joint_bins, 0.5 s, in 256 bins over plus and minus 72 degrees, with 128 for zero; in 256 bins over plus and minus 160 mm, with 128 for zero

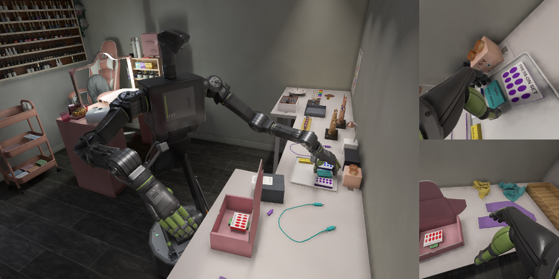R joints 74 45 -58 67 86 -66 23, 638 -260 244, -10 47 -88, 100 5 -9, 96, tips 15 -12 123, 21 106 124, 4 106 125, -13 107 122, -28 104 102. L joints 38 36 -16 59 3 -74 39, 557 543 27, -18 19 -97, -70 -72 -1, 72, tips 15 -3 124, 21 -90 125, 4 -90 125, -12 -91 121, -27 -91 108. Torso joints 452. Base. Camera 1171 -463 774, -77 44 -46, 52 85 -5

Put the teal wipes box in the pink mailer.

128 128 128 128 128 128 128 255 128 128 128 128 128 128 128 128 128 128 128 128 128 128 128 128 127 128 127 128 129 128 163 128 123 128 128 133 128 128 132 128 128 132 128 128 133 129 128 128 128 128
